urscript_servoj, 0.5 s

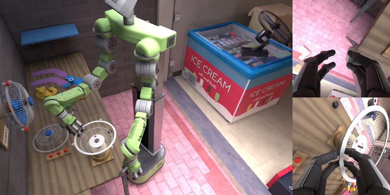R joints -12 6 56 43 157 143 28, 497 22 196, -24 47 -85, -40 75 53, 0, tips 18 -3 144, 18 7 146, -18 5 145, -18 -6 145. L joints 35 -22 73 50 135 127 -162, 409 424 125, 0 -1 -100, 13 -99 0, 30, tips 18 23 147, 18 -23 147, -18 -23 146, -18 23 147. Torso joints 818. Base. Camera 715 861 1196, -51 -53 -68, -72 69 0
servoj([-0.2083, 0.0987, 0.9717, 0.7573, 2.7368, 2.4953, 0.4891]) # right
rq_move(255) # right
set_thumb([0.018, -0.003, 0.144]) # right
set_index([0.018, 0.007, 0.146]) # right
set_middle([-0.018, 0.005, 0.145]) # right
set_ring([-0.018, -0.006, 0.145]) # right
servoj([0.6047, -0.3765, 1.2741, 0.8764, 2.3548, 2.2220, -2.8345]) # left
rq_move(195) # left
set_thumb([0.018, 0.023, 0.147]) # left
set_index([0.018, -0.023, 0.147]) # left
set_middle([-0.018, -0.023, 0.146]) # left
set_ring([-0.018, 0.023, 0.147]) # left
set_torso([0.818])
set_base([0.000, 0.000, 0.0000])

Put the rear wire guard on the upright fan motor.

servoj([-0.2064, 0.1186, 0.8429, 0.7406, 2.8647, 2.2935, 0.5626]) # right
set_thumb([0.018, 0.033, 0.113]) # right
set_index([0.018, -0.047, 0.085]) # right
set_middle([-0.018, -0.046, 0.088]) # right
set_ring([-0.018, 0.046, 0.087]) # right
servoj([0.6048, -0.3752, 1.2683, 0.8772, 2.3586, 2.2160, -2.8309]) # left
rq_move(194) # left
set_middle([-0.018, -0.023, 0.147]) # left
set_torso([0.820])
set_base([0.000, 0.000, -0.0001])
